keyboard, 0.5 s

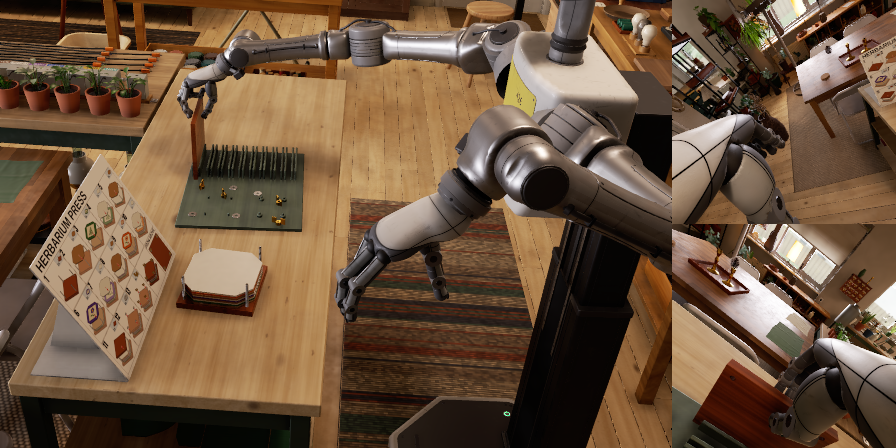R -328 935 1921, -12 99 -1, -99 -12 -2, 22, tips 15 32 134, 25 70 135, 7 70 135, -11 43 71. L 104 594 743, 0 100 0, 97 0 26, 104, tips 9 10 133, 25 -112 135, 6 -113 135, -11 -113 131. Base. Camera 1107, 3 55 83, 100 -6 0

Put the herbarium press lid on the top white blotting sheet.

R> x8 thumb 1 4 0 index 0 -5 0 middle 0 -4 0
